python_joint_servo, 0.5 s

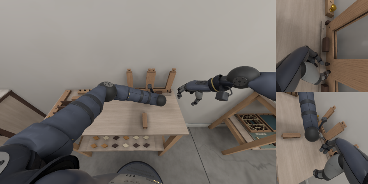R joints 111 61 -111 117 101 -46 -5, 479 -171 232, 0 0 -100, 54 84 0, 56, tips 15 11 125, 23 82 126, 6 82 125, -10 40 66, -22 39 59. L joints 73 2 -109 69 -146 85 47, 655 32 48, 92 -8 -38, 19 -77 61, 10, tips 15 -29 124, 15 -65 125, 6 -44 74, -10 -40 66, -21 -39 60. Torso joints 766. Base. Head 12 47. Camera 128 16 617, 67 14 -73, 21 -98 0
right.servo_j([1.935, 1.061, -1.944, 2.041, 1.759, -0.801, -0.091])
right.gripper.move(0.056)
right.move_thumb(0.015, 0.011, 0.125)
right.move_index(0.023, 0.082, 0.126)
right.move_middle(0.006, 0.082, 0.125)
right.move_ring(-0.010, 0.040, 0.066)
right.move_little(-0.022, 0.039, 0.059)
left.servo_j([1.276, 0.041, -1.901, 1.213, -2.549, 1.477, 0.828])
left.gripper.move(0.010)
left.move_thumb(0.015, -0.029, 0.124)
left.move_index(0.015, -0.065, 0.125)
left.move_middle(0.006, -0.044, 0.074)
left.move_ring(-0.010, -0.040, 0.066)
left.move_little(-0.021, -0.039, 0.060)
torso.move(0.766)
base.move(0.000, 0.000, 0.000)
head.move(0.209, 0.821)

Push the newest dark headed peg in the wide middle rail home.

right.servo_j([1.934, 1.062, -1.944, 2.040, 1.761, -0.802, -0.095])
right.move_middle(0.006, 0.083, 0.125)
right.move_little(-0.021, 0.039, 0.059)
left.servo_j([1.279, 0.033, -1.896, 1.170, -2.543, 1.452, 0.802])
left.move_thumb(0.016, -0.029, 0.124)
head.move(0.211, 0.820)
